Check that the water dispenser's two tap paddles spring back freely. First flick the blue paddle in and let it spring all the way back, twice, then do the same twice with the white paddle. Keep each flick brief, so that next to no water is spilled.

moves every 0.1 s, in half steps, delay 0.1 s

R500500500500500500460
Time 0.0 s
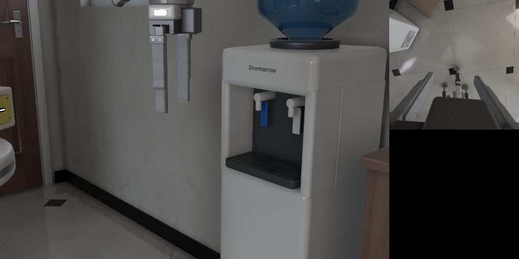C515 R492538422500600500467500406080e425424440

R503506518500496494460
R509516545499492489460
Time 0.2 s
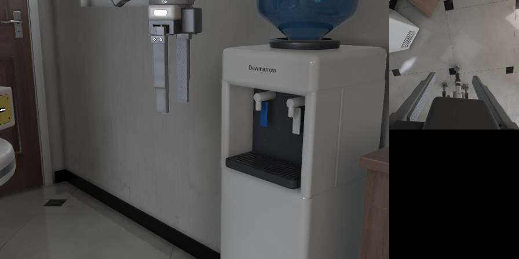C515 R492538423501600500467500405066e425424440

R516524573500486482460
R522530591500482476470
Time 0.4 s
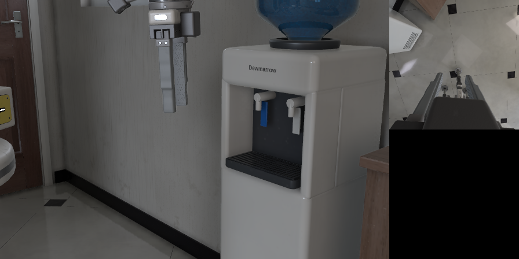C515 R493540429506600500471501404037e424424441

R523534602501482472500
R524534603502482470500
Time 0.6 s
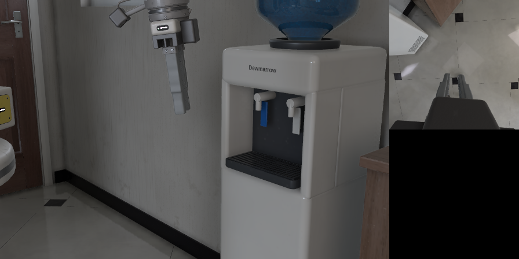C515 R496544439515599500479504402014e423423444

R526534605502480470500
R526534607504478469500
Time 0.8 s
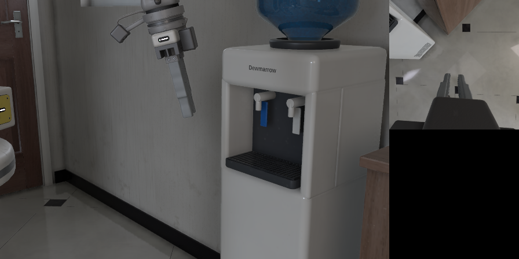C515 R499548451526596503486507401014e423423447

R526534605504478469500
R527532603505480467500
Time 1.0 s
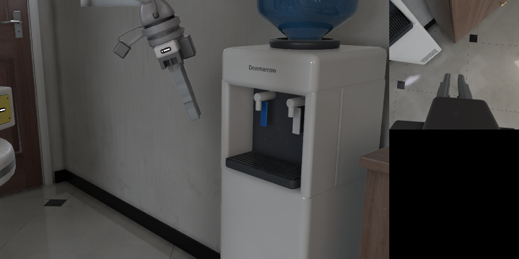C515 R501551462537593506495509401014e425425450

R528532604506478468500
R530532603506478468500
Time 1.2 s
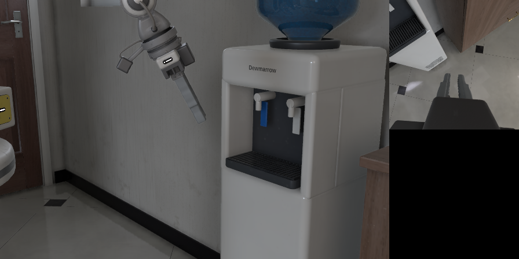C515 R504555474547588511504511401014e428427454

R530532600509480468500
R530530600509480468500
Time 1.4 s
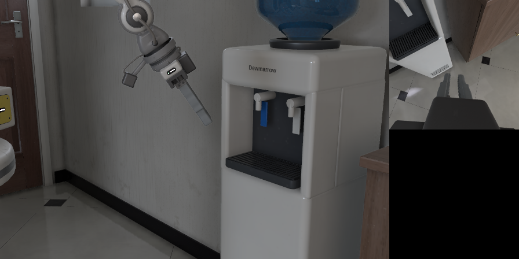C515 R507559485556581517513512402014e432431458

R531528596509480468500
R532528597511478470500
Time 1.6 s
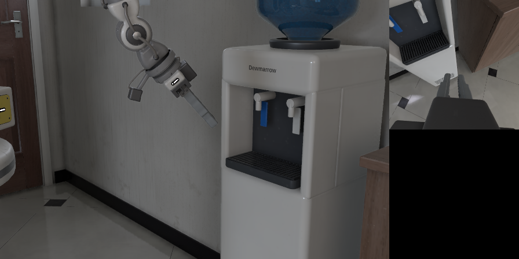C515 R511562495563574524522513403014e438436462

R532528594511480470500
R533528593512480468500
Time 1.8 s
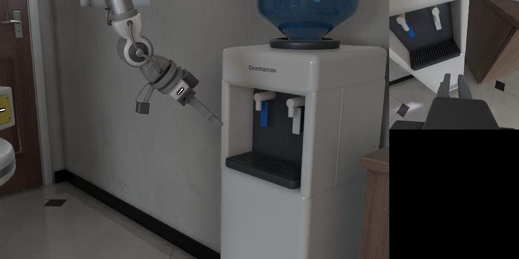C515 R514565506569565532531514406014e443442466

R535526591512480468500
R537524588512482468500
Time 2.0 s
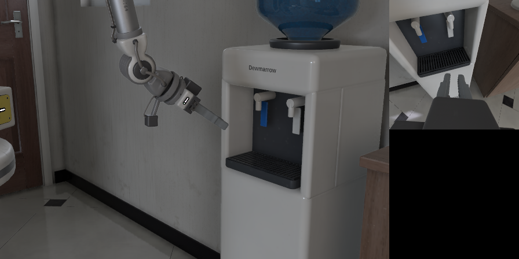C515 R517568516573555540540514409014e448450471

R537522588513484466500
R539522587513484466500
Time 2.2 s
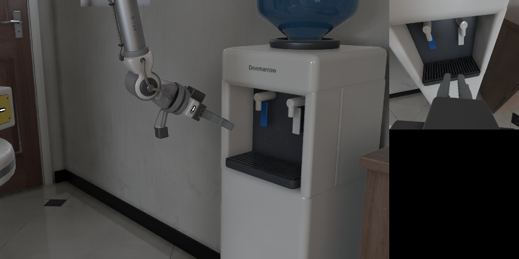C515 R522571526576544547547512413014e452459475

R541520581512484468500
R544518578513484466500
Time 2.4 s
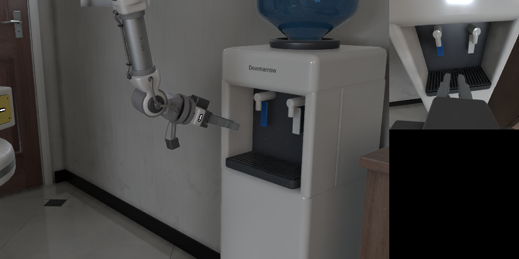C515 R526573535578532554553510416014e456469479

R548516573513486466500
R549514569510488467500
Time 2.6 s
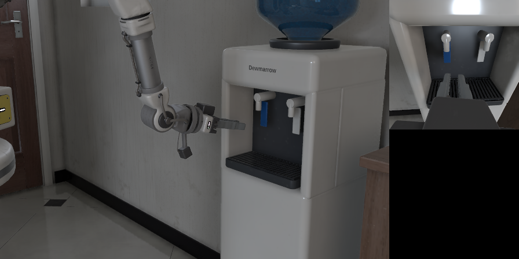C515 R530575543578520559559507420014e458480482

R544508557509492471500
R537504537508494478500
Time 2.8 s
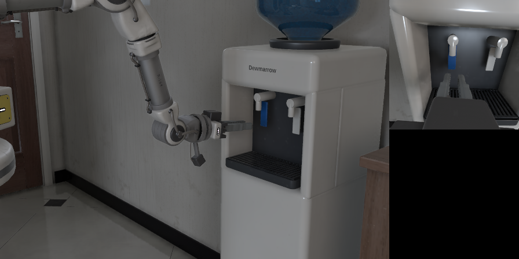C515 R535576551577508563563503423014e459491485

R525500520505496486500
R510500506
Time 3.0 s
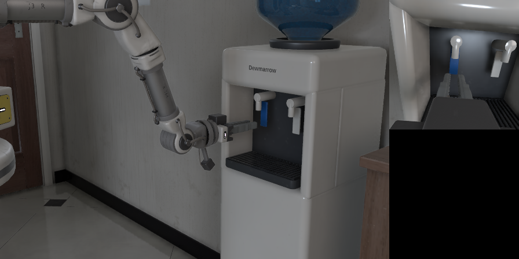C515 R539577554576501565565501424014e459500486

hold
hold
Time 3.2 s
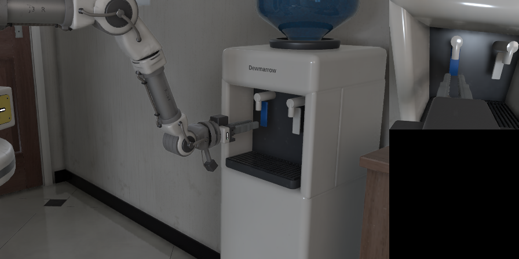C515 R539577555576500565565500424014e459502486

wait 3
R503500500
hold
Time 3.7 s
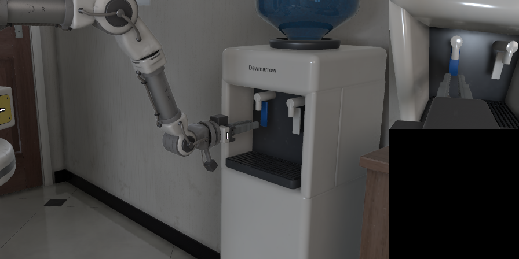C515 R539577555576500565565500424014e459502486

hold
R503502503
